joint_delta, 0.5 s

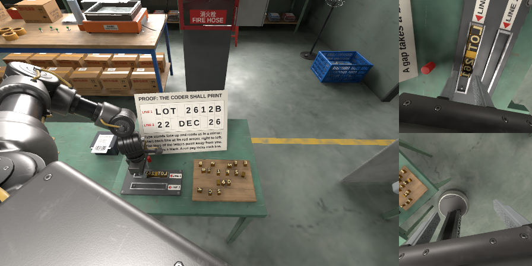R joints -34 145 34 124 -53 27 165, 441 -317 395, 0 0 -100, 0 -100 0, 110. L joints 76 64 -122 115 -50 -24 -109, 333 420 44, 0 0 -100, -90 -44 0, 32. Torso joints 911. Base. Head 28 50. Camera 119 36 743, 57 30 -77, 47 -88 0

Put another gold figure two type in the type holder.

R499499499498500500498500 L535392517516432510642500 B500500500 E500500
